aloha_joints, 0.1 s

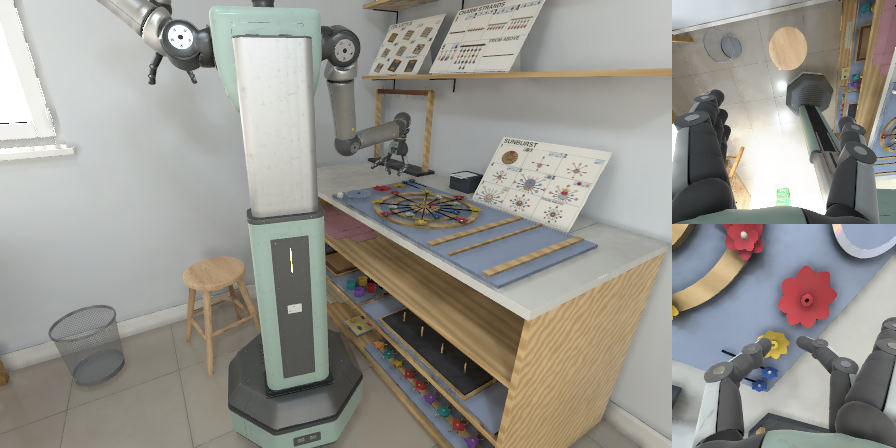R joints 16 4 66 93 -27 -108 -93, 356 -575 898, 5 9 -99, 59 80 10, 28, tips 0 -24 145, 23 102 129, 0 22 147, -23 101 131. L joints 161 52 -139 121 -84 39 -127, 410 331 1314, 0 0 -100, 0 -100 0, 126, tips 0 76 145, 23 -74 147, 0 -74 147, -23 -74 147. Torso joints 888. Base. Camera -1142 111 1308, 89 -24 -38, -26 -96 -2
[2.816, 0.907, -2.421, 2.112, -1.462, 0.681, -2.214, 1.00, 0.000, 0.076, 0.145, 0.023, -0.074, 0.147, 0.000, -0.074, 0.147, -0.023, -0.074, 0.147, 0.280, 0.072, 1.158, 1.615, -0.468, -1.890, -1.629, 0.23, 0.000, -0.024, 0.145, 0.023, 0.102, 0.129, 0.000, 0.022, 0.147, -0.023, 0.101, 0.131, 0.888, 0.000, 0.000, 0.000]

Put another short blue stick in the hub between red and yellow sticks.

[2.817, 0.908, -2.421, 2.113, -1.462, 0.681, -2.213, 1.00, 0.000, 0.076, 0.145, 0.023, -0.074, 0.147, 0.000, -0.074, 0.147, -0.023, -0.074, 0.147, 0.315, 0.221, 1.099, 1.413, -0.449, -1.819, -1.592, 0.38, 0.000, -0.034, 0.145, 0.023, 0.102, 0.130, 0.000, 0.033, 0.147, -0.023, 0.103, 0.129, 0.888, 0.000, 0.000, 0.000]
